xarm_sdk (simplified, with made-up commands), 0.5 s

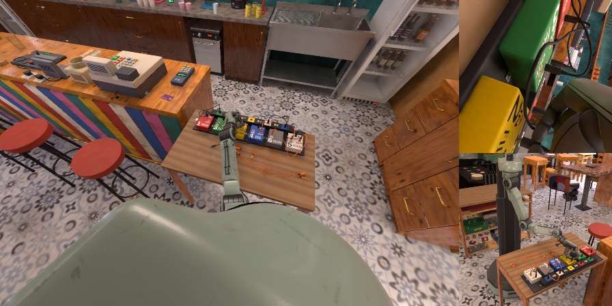R 694 416 74, 89 -24 -40, 25 97 -2, 0, tips 21 42 129, 25 66 131, 8 54 77, -14 51 68. Base. Head 38 57. Camera 85 43 772, 44 34 -83, 61 -79 0
arm.set_servo_cartesian([694.2, 416.2, 74.0, -177.4, 66.6, 167.7])
arm.set_gripper_position(0)
arm.move_thumb(21.5, 42.1, 128.5)
arm.move_index(24.6, 66.2, 131.3)
arm.move_middle(8.5, 53.5, 76.7)
arm.move_ring(-13.5, 51.3, 68.4)
base.move(0.0, 0.0, 0.0)
head.move(37.5, 56.6)

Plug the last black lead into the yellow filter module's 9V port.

arm.set_servo_cartesian([694.8, 415.1, 66.4, -177.0, 66.4, 168.0])
arm.move_thumb(26.5, 68.0, 113.4)
arm.move_index(30.5, 41.3, 113.5)
arm.move_middle(8.4, 53.6, 76.2)
arm.move_ring(-13.5, 51.4, 67.7)
head.move(37.4, 56.6)
